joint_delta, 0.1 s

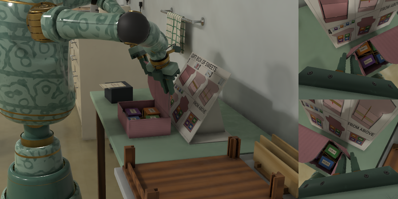R joints 102 49 -111 117 -127 61 20, 484 -160 975, 34 26 -90, 63 -78 2, 14. L joints 110 45 -122 117 -124 54 29, 483 156 974, 34 -25 -91, -61 -79 -1, 14. Torso joints 358. Base. Camera 41 -1600 1412, 24 92 -30, 97 -24 1

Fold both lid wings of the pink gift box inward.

R500472505523434571629498 L498470510521437573630498 B500500500
